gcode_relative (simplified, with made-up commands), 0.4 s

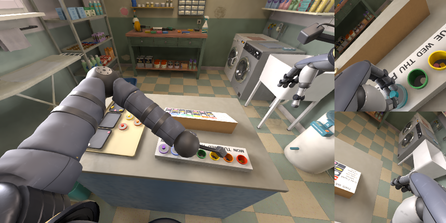R 568 -222 339, 0 0 -100, 100 0 0, 96, tips 15 -12 123, 21 106 124, 4 106 125, -13 107 122, -28 104 102. L 436 36 59, 0 0 -100, -100 -7 0, 8, tips 15 -36 124, 24 -59 125, 6 -58 125, -10 -43 56, -22 -42 51. Base. Head 20 42. Camera 129 29 555, 70 25 -67, 34 -94 0

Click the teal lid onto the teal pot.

T2 G91 G1 X-0.5 Y0.3 Z0.8 A0.0 B0.0 C0.0 S0.0
